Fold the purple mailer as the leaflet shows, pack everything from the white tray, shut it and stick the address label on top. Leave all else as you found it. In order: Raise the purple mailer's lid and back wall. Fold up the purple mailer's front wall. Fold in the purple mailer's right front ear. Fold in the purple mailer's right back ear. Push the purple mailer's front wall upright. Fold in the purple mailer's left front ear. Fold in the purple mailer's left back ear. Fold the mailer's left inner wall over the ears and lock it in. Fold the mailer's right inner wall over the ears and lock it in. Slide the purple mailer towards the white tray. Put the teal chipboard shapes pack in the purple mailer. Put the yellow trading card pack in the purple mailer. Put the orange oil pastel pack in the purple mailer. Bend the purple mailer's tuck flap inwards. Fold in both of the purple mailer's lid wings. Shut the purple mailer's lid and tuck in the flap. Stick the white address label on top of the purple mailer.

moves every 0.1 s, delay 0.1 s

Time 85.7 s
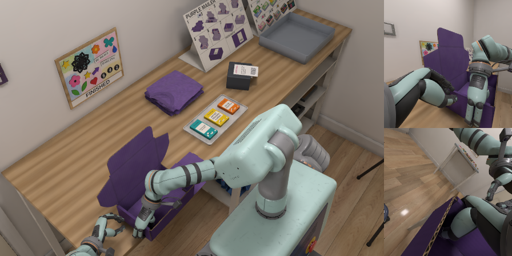C547 R470789398501600501436502423017t512523603i514552603m503554602e549755445 L453766394560568543529532410006t513470604i518453605m503449605e464755289

Ri502471486 L503497505501513513500t501488496i499507497m500505498
Rt504525488i501473487m500488497 L503496505501513513500t502482491i499512494m500507497
Rt503527486i499474487m500489497 L503496504501512514500t503476488i499516492m500509496
Rt504529485 L503498505501512514500t502484492i500512494m500505498
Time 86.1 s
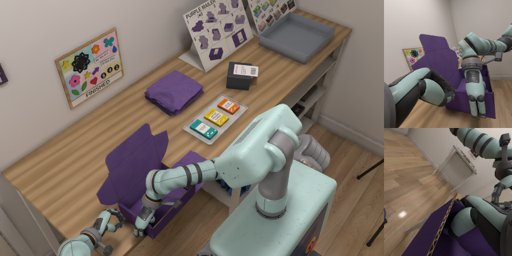C547 R470789398500600500436500423003t513528602i517543603m504545602e550755445 L453766396552579533504536407000t512461601i516456604m503456602e460752295

Rt504532483i498474486m501488496 L503499508501512513500t501510504i502495502m500495503
Rt504534482i498474485m500489495 L504500510501512513500t501511504
L504501511501512513500i501495502
Rt505535480 L504502511500512514500t500505501
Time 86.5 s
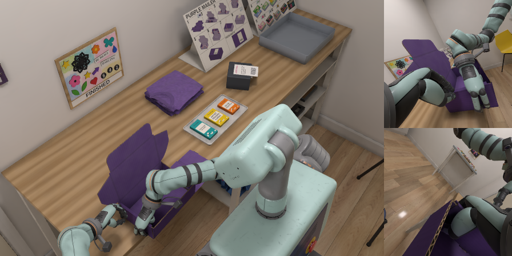C547 R470789398500600500436500423003t512526603i517541604m501542603e550755445 L454767399541588525479536409005t513469604i517452605m503452605e456751302

L504502510501512514500
L504501510501512513500
L504501510501512513500
Rm503489493 L505502511501512514500t500499500i500501499
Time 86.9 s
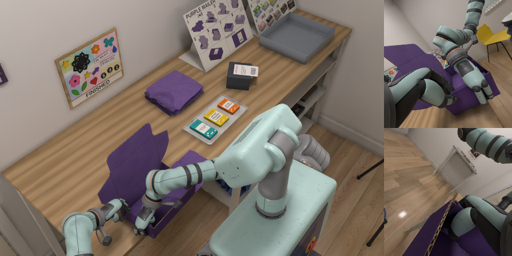C547 R470789398500600500436500423003t512526603i517541604m502542603e550755445 L455769404526594520456530416007t513471604i518451606m503451605e453749309

L505502511501512514500
L504501509501510511500
L503500504500505506500
hold
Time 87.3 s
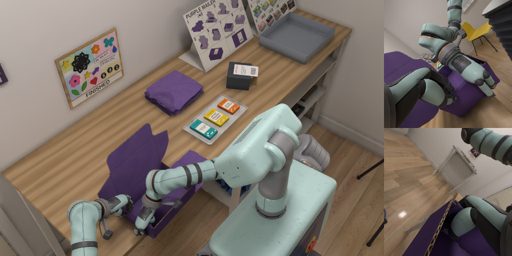C547 R470789398500600500436500423003t512526603i517541604m503542603e550755445 L455770407514597518440523423006t513470604i518452605m503451605e451748314

hold
L502502502
L503506505500499500500
Rt504535481i498476484m501488492 L503507504
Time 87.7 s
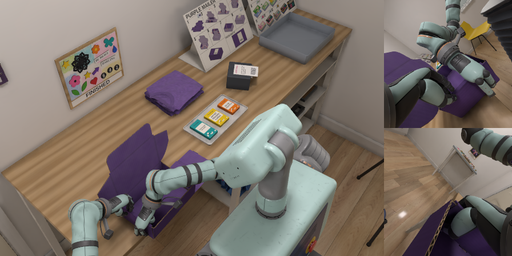C547 R470789398500600500436500423003t512526603i517541604m503542603e550756445 L456772408514597518441523423006t513470604i518452605m503451605e452749315

L502505501
hold
L500504499
Lm500498502
Li500500501m500498503
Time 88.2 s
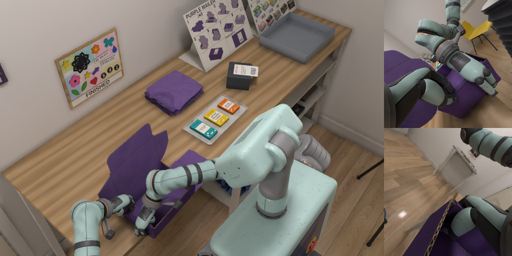C547 R470790398500600500436500423003t512526603i517541604m504542603e550756445 L456773409514597519441523423005t513470604i518452605m504452604e452749315

Rt503529487i498482489m500490493
Rt501510497i499493497m500497498 L501507500m500497503
Rt500499500i500501500m500501500 L501511500e506508502
Rt500499500 L500512499i500499500m499496504
Rt500499499i501502500m500502500 L499512499
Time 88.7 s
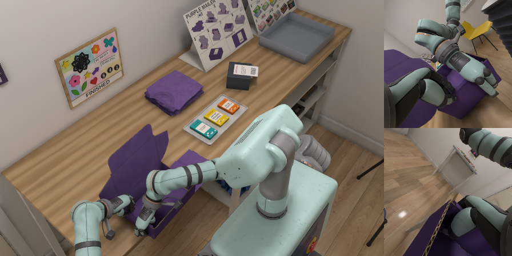C547 R471789398500600500436500423007t512523604i517543605m504544603e550756445 L456773409514597519441524423005t513470604i518452606m504453603e453751316

Rt500499499i500502500m500502500 L499512500m499495505
Rt500496500i500508500m501508501 L498513499
Rt501491500i500517500m500514501 Lm499494506
Rt501487501i500521500m500517501 L498512499m499493506
